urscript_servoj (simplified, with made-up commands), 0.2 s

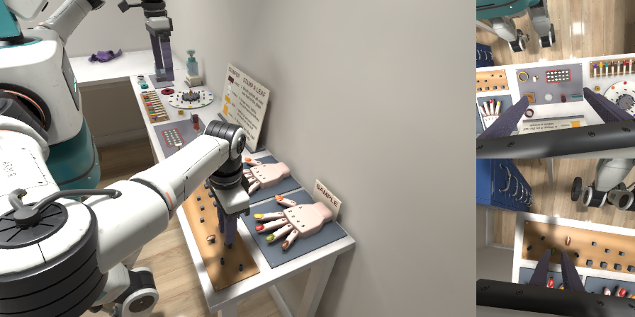R joints 108 78 -116 118 -91 80 -138, 372 -366 52, 0 1 -100, 5 100 1, 24. L joints 126 42 -100 105 -61 97 -118, 403 178 269, 0 0 -100, 0 100 0, 128. Torso joints 324. Base. Camera 214 -725 556, 37 72 -59, 89 -46 0
right: servoj([1.8776, 1.3643, -2.0187, 2.0660, -1.5803, 1.4031, -2.4047])
right: rq_move(207)
left: servoj([2.1955, 0.7324, -1.7490, 1.8316, -1.0621, 1.6906, -2.0522])
left: rq_move(0)
set_torso([0.324])
set_base([0.000, 0.000, 0.0000])

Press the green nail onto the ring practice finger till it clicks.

right: servoj([1.8661, 1.3764, -2.0252, 2.0652, -1.5960, 1.3958, -2.4129])
